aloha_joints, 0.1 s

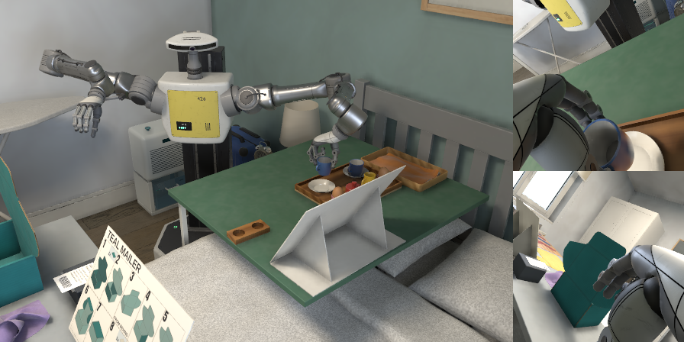R joints 144 109 -117 144 -128 61 -102, 497 -302 262, 58 -1 -81, 81 -2 58, 69, tips 12 8 134, 25 94 136, 7 93 135, -11 94 131. L joints 34 101 -27 94 139 -105 -100, 417 551 126, 0 0 -100, 43 90 0, 50, tips 13 -14 134, 26 -81 136, 7 -80 136, -11 -46 60. Torso joints 553. Base. Camera 2108 469 978, -88 -9 -47, -10 100 -1
[0.600, 1.768, -0.466, 1.638, 2.433, -1.829, -1.749, 0.48, 0.013, -0.014, 0.134, 0.026, -0.081, 0.136, 0.007, -0.080, 0.136, -0.011, -0.046, 0.060, 2.515, 1.896, -2.047, 2.510, -2.230, 1.063, -1.782, 0.67, 0.012, 0.008, 0.134, 0.025, 0.094, 0.136, 0.007, 0.093, 0.135, -0.011, 0.094, 0.131, 0.553, 0.000, 0.000, 0.000]

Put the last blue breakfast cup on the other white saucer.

[0.590, 1.718, -0.471, 1.671, 2.377, -1.864, -1.835, 0.34, 0.012, -0.027, 0.132, 0.025, -0.074, 0.135, 0.007, -0.074, 0.134, -0.011, -0.046, 0.060, 2.515, 1.896, -2.047, 2.510, -2.231, 1.063, -1.782, 0.67, 0.012, 0.009, 0.134, 0.025, 0.094, 0.136, 0.007, 0.094, 0.136, -0.011, 0.094, 0.131, 0.553, 0.000, 0.000, 0.000]
